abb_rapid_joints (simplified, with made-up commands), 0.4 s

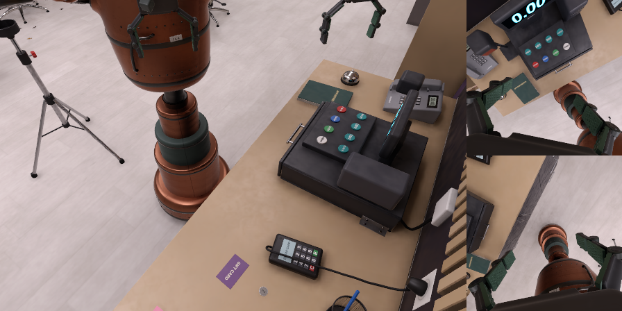R joints 105 37 -68 90 -71 99 -102, 429 36 413, 0 0 -100, 0 -100 0, 138. L joints -18 126 21 97 124 -85 12, 446 568 394, 0 0 -100, 0 -100 0, 138. Torso joints 535. Camera 1209 75 850, -64 11 -76, 20 98 -2
T_ROB_R: MoveAbsJ [105.1,36.9,-67.8,90.1,-70.9,99.4,-102.0], v10, fine, tool0;
T_ROB_R: g_MoveTo 138.0;
T_ROB_L: MoveAbsJ [-18.2,125.5,20.9,96.7,124.1,-85.2,12.2], v10, fine, tool0;
T_ROB_L: g_MoveTo 138.0;
Set_torso [534.9];

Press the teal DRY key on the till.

T_ROB_R: MoveAbsJ [102.7,35.9,-65.0,91.1,-73.5,101.0,-100.5], v150, fine, tool0;
T_ROB_L: MoveAbsJ [-16.8,124.1,20.0,98.2,122.8,-84.8,13.0], v150, fine, tool0;
Set_torso [494.4];
